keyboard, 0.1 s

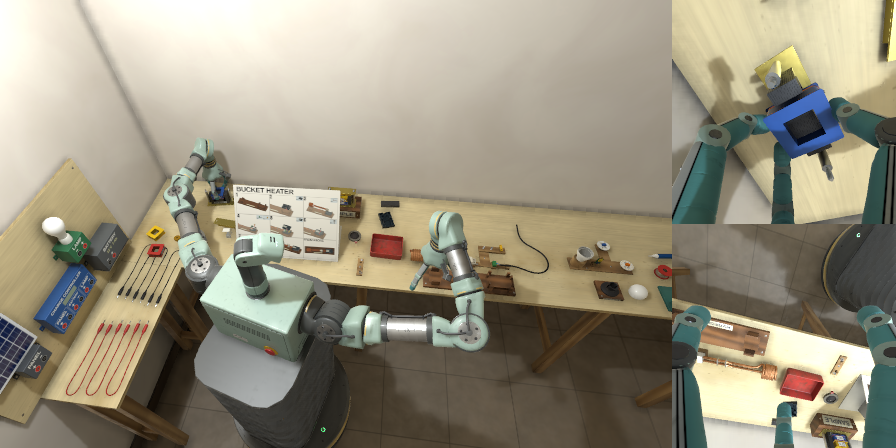R 283 1044 654, 0 100 0, -93 0 38, 142, tips 0 -82 147, 71 41 147, -71 41 147. L -567 1235 1239, 0 100 0, 6 0 -100, 47, tips 0 54 146, 17 -12 147, -17 -12 147. Base. Camera 1300, -2 77 64, 100 2 0

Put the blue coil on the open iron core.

L> f6 x15
